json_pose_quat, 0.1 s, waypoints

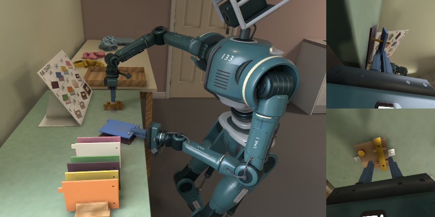R 492 -402 63, 1 0 -100, 15 99 0, 40. L 432 -94 33, 83 -55 0, 0 0 100, 4. Base. Camera 572 801 604, -26 -86 -45, -96 26 5
{"right": {"position": [0.492, -0.402, 0.063], "rotation": [0.005, 0.073, 0.997, 0.001], "gripper": 0.040}, "left": {"position": [0.432, -0.094, 0.033], "rotation": [0.623, 0.622, 0.335, 0.335], "gripper": 0.004}, "base": [0.000, 0.000, 0.000]}

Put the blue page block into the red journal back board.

{"right": {"position": [0.492, -0.402, 0.064], "rotation": [0.005, 0.077, 0.997, 0.001]}, "left": {"position": [0.432, -0.094, 0.024], "rotation": [0.624, 0.619, 0.333, 0.341], "gripper": 0.000}, "base": [0.000, 0.000, -0.001]}
